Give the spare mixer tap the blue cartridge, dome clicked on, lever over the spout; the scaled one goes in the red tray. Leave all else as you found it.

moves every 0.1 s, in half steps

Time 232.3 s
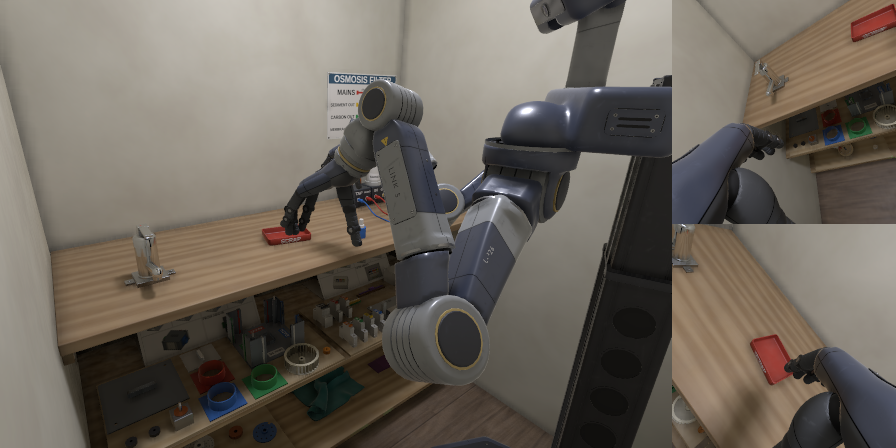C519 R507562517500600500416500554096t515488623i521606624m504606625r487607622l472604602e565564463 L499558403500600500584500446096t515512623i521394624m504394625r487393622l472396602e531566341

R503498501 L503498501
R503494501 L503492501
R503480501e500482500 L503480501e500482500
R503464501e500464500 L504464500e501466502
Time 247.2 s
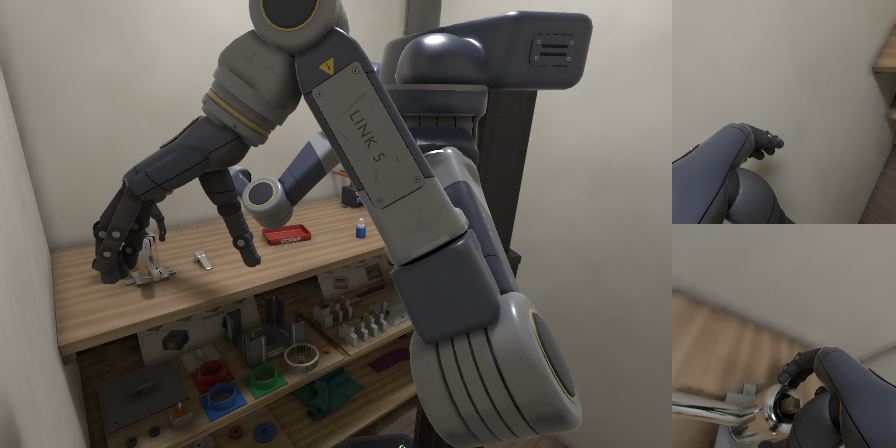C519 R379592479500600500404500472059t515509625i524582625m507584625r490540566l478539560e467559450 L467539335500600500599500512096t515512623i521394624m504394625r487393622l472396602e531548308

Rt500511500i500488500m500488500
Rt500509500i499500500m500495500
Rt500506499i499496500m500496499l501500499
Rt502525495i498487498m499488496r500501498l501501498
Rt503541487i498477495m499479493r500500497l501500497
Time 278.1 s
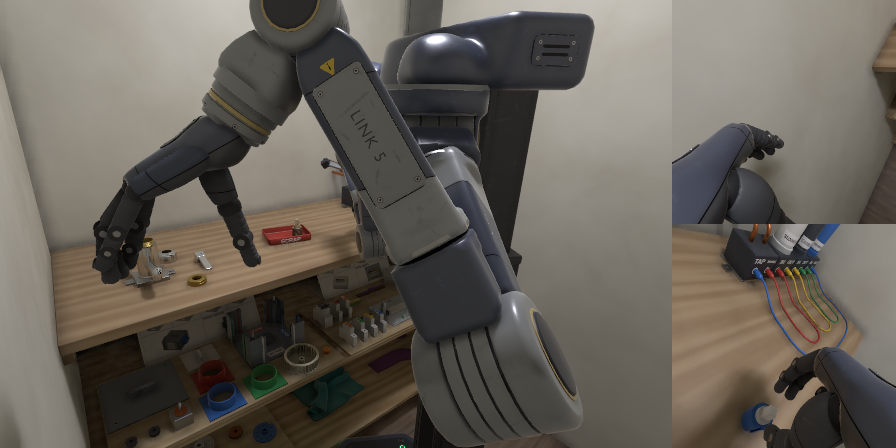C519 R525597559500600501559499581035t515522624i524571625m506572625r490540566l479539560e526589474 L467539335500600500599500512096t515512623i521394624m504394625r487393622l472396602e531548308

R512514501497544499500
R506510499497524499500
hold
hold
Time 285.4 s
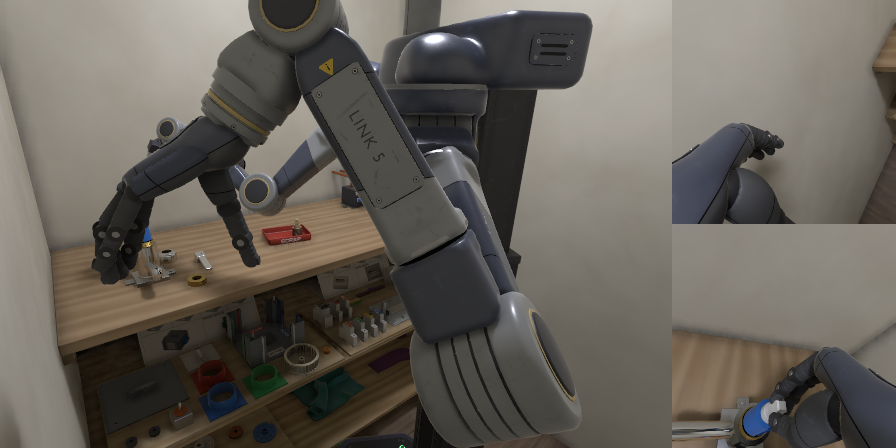C519 R376578482508598483402505482003t515536624i523555626m507551624r490543556l478542551e461559469 L466539335500600500599500512096t515512623i521394624m504394625r487393622l472396602e531548308

R508502498508500511500
R514504492512500518500
R518504490516500521500
R514502492510500515500t504513496i498487495m499500500
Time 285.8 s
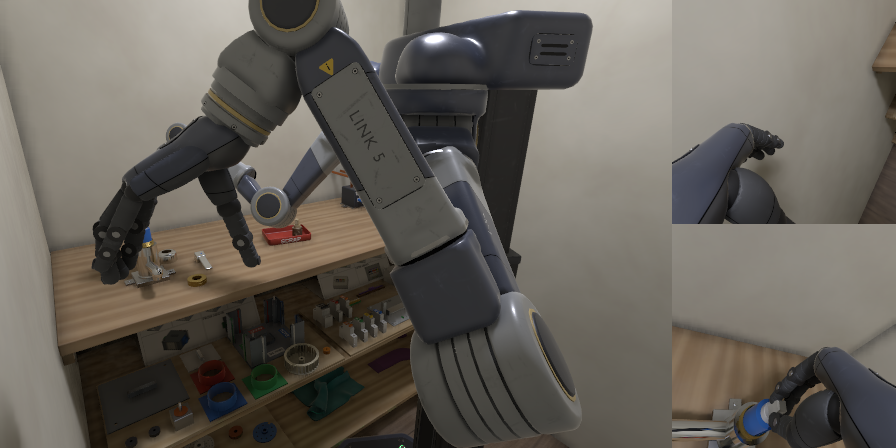C519 R379579480495600492402494482003t515536624i523556626m507551624r490543556l478542551e467566466 L467539335500600500599500512096t515512623i521394624m504394625r487393622l472396602e531548308

hold
R501500502500500500500
hold
hold
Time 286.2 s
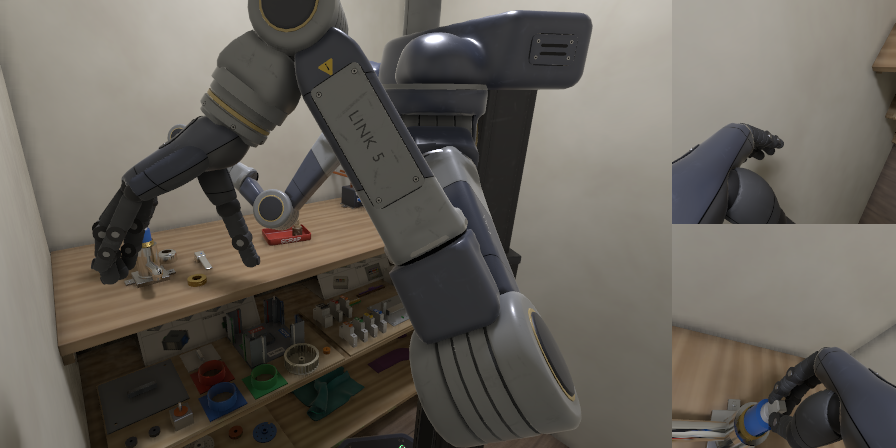C519 R378580480494600493402493482003t515536624i525555626m506551625r490543556l478542551e469567465 L466539335500600500599500512096t515512623i521394624m504394625r487393622l472396602e531548308

R506500499501498502500
R508502498503498505500
R506504499502508504500
R504508500501518502500
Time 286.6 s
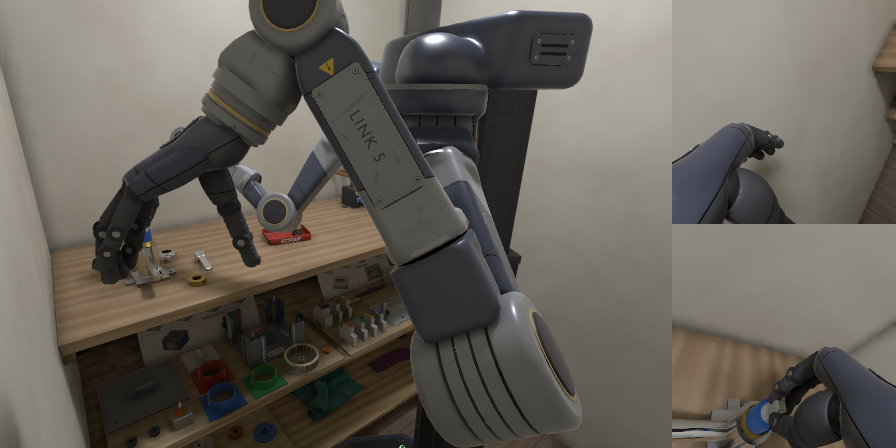C519 R379580480492600494401491486003t515536624i525555626m506551625r490543556l478542551e471569465 L467539335500600500599500512096t515512623i521394624m504394625r487393622l472396602e531548308

R503514501500510500500
R501520502500496500500
R502524504500494500500
R504524503
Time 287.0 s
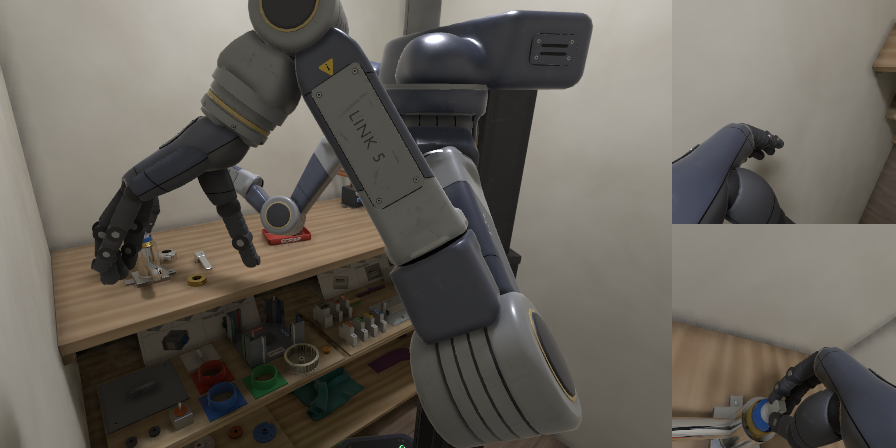C519 R379585480492600495401491486003t515536624i525555626m506551625r490543556l478542551e473571465 L466539335500600500599500512096t515512623i521394624m504394625r487393622l472396602e531548308

R504514503
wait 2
R501502502t502506498i498493497
Rt500499500i500499500
Rt500499500i500502500m500502500
R503498501t500498500i500503500m500503500
